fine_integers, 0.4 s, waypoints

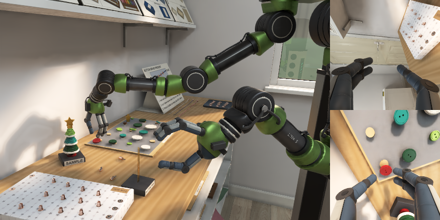R 793 -199 854, 0 0 -100, -81 59 0, 36, tips 0 -27 145, 12 26 146, -12 26 146. L 507 337 1018, 96 26 -13, -13 -3 -99, 53, tips 0 35 145, 12 -35 146, -12 -35 146. Base. Camera 512 907 1265, -1 -96 -26, -100 0 4
79283,-19900,85446,14263,-27985,25,3559,0,-2688,14529,1151,2581,14622,-1152,2582,14622,50675,33681,101761,-14280,10949,-9589,5304,0,3543,14531,1151,-3471,14640,-1152,-3471,14640,0,0,0

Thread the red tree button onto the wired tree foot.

79240,-19759,81838,13791,-28198,48,3559,0,-2697,14525,1152,2593,14616,-1151,2594,14616,50653,33695,101750,-14278,10949,-9589,5326,0,3575,14530,1152,-3434,14619,-1151,-3434,14619,13,-6,-1
